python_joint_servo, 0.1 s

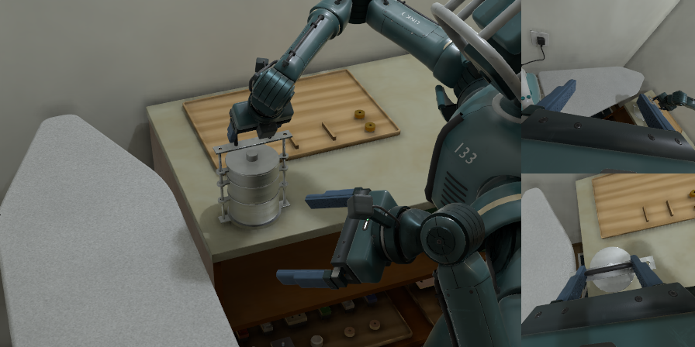R joints 110 41 -111 109 74 -101 -51, 485 -273 215, 25 -53 -81, -91 -42 0, 78. L joints 14 71 45 135 -85 82 39, 362 312 450, 84 -37 -40, -27 -92 28, 110. Torso joints 430. Base. Camera 333 1161 1199, 8 -79 -60, -100 -8 -2
right.servo_j([1.917, 0.713, -1.943, 1.896, 1.288, -1.759, -0.889])
right.gripper.move(0.078)
left.servo_j([0.253, 1.247, 0.778, 2.364, -1.484, 1.434, 0.677])
left.gripper.move(0.110)
torso.move(0.430)
base.move(0.000, 0.000, 0.000)

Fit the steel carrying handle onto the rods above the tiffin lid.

right.servo_j([1.912, 0.717, -1.949, 1.891, 1.277, -1.752, -0.899])
right.gripper.move(0.068)
